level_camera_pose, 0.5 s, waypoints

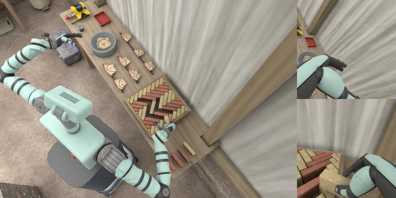R 124 1414 448, -15 81 56, 97 0 25, 12, tips 12 22 104, 13 54 106, 5 38 53. L -393 1021 801, 99 10 -10, -6 -38 -92, 81, tips 13 10 103, 18 -89 104, 3 -89 105. Base. Camera 2343, 0 92 40, 100 0 0
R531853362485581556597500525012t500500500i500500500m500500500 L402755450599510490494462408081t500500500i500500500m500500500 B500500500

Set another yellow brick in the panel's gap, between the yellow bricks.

R525854392503582558600501494000t500508498i501492497 L402755451599510490494462408081
